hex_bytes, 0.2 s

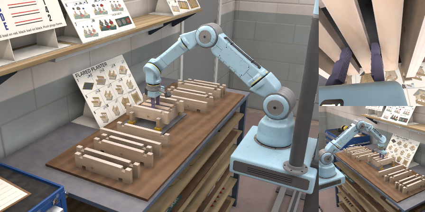R -27 700 1667, 0 100 -1, -48 -1 -88, 38. Base. Camera 795, 0 39 92, 100 0 0

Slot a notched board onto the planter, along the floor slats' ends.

800800800800800800650800800800
